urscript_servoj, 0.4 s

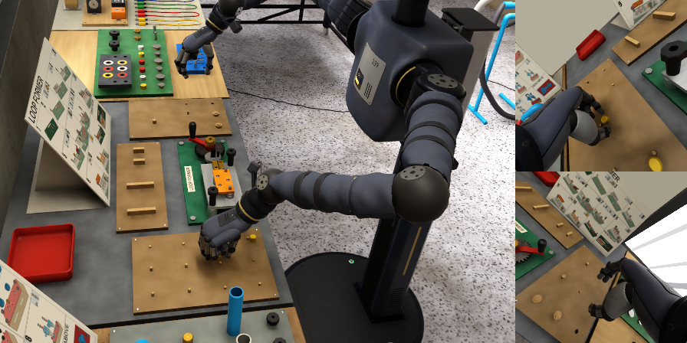R joints 116 80 -120 118 70 -52 36, 500 -346 142, 0 0 -100, 99 16 0, 52, tips 15 13 125, 23 80 125, 7 81 126, -10 40 66, -22 39 60. L joints 93 62 -120 113 40 -48 76, 527 280 17, 0 0 -100, -100 2 0, 14, tips 15 -26 124, 15 -67 125, 7 -44 74, -10 -40 66, -21 -39 60. Torso joints 708. Base. Camera 685 1108 890, -21 -77 -60, -97 21 8
servoj([2.0175, 1.3954, -2.0996, 2.0649, 1.2284, -0.9029, 0.6289]) # right
rq_move(116) # right
set_thumb([0.015, 0.013, 0.125]) # right
set_index([0.023, 0.080, 0.125]) # right
set_middle([0.007, 0.081, 0.126]) # right
set_ring([-0.010, 0.040, 0.066]) # right
set_little([-0.022, 0.039, 0.060]) # right
servoj([1.6312, 1.0786, -2.0975, 1.9775, 0.7010, -0.8324, 1.3187]) # left
rq_move(217) # left
set_thumb([0.015, -0.026, 0.124]) # left
set_index([0.015, -0.067, 0.125]) # left
set_middle([0.007, -0.044, 0.074]) # left
set_ring([-0.010, -0.040, 0.066]) # left
set_little([-0.021, -0.039, 0.060]) # left
set_torso([0.708])
set_base([0.000, 0.000, 0.0000])

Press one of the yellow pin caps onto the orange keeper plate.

set_little([-0.021, 0.039, 0.060]) # right
servoj([1.6285, 1.0777, -2.0968, 1.9758, 0.6977, -0.8317, 1.3211]) # left
rq_move(233) # left
set_thumb([0.015, -0.030, 0.124]) # left
set_index([0.015, -0.062, 0.125]) # left
set_ring([-0.010, -0.040, 0.067]) # left
set_base([0.000, 0.000, 0.0003])
